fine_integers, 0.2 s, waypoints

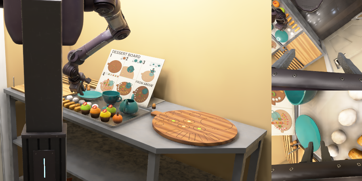R 531 -155 70, 60 -31 -74, -66 35 -67, 17. L 513 190 591, 0 0 -100, 0 100 0, 110. Base. Camera -1384 -116 665, 94 -17 -29, -16 -99 5
53060,-15482,7026,-13577,22487,-8679,1714,51263,19024,59134,-5,-31401,-6,11000,0,0,0

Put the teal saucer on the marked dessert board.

53329,-15696,6143,-13574,22486,-8680,1714,51255,19037,59141,-3,-31411,-3,11000,-1,16,0
